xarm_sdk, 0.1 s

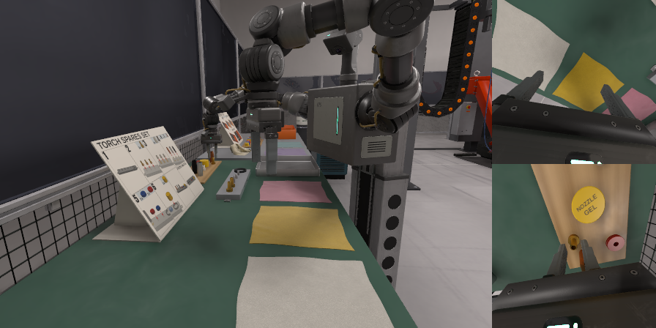R 531 -541 57, 0 0 -100, 95 -32 0, 28. L 504 383 216, 0 0 -100, 0 -100 0, 110. Base. Camera 667 945 349, -21 -95 -23, -97 22 -3
right.set_servo_cartesian([531.4, -540.9, 56.9, -179.9, -0.2, 71.2])
right.set_gripper_position(216)
left.set_servo_cartesian([503.7, 383.4, 216.4, 180.0, 0.0, -0.1])
left.set_gripper_position(850)
base.move(0.0, 0.0, 0.0)

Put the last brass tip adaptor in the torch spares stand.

right.set_servo_cartesian([531.0, -541.3, 36.8, -180.2, -0.1, 71.1])
left.set_servo_cartesian([503.8, 383.3, 216.4, 180.0, 0.0, -0.1])
